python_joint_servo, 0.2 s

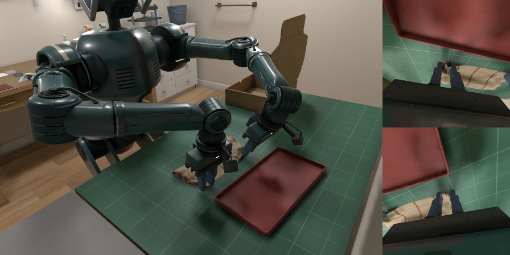R joints 94 26 -102 87 -79 83 -112, 474 -102 21, -14 1 -99, -16 -99 1, 20. L joints 92 11 -104 56 -64 100 -141, 491 82 31, -44 4 -90, -10 -100 1, 20. Torso joints 271. Base. Camera 791 -479 468, -60 63 -49, 75 66 -6
right.servo_j([1.632, 0.458, -1.782, 1.512, -1.377, 1.456, -1.960])
right.gripper.move(0.020)
left.servo_j([1.597, 0.186, -1.816, 0.980, -1.121, 1.742, -2.465])
left.gripper.move(0.020)
torso.move(0.271)
base.move(0.000, 0.000, 0.000)

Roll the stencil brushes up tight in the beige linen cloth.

right.servo_j([1.668, 0.478, -1.771, 1.553, -1.378, 1.461, -1.889])
right.gripper.move(0.060)
left.servo_j([1.675, 0.266, -1.829, 1.147, -1.123, 1.653, -2.336])
left.gripper.move(0.060)
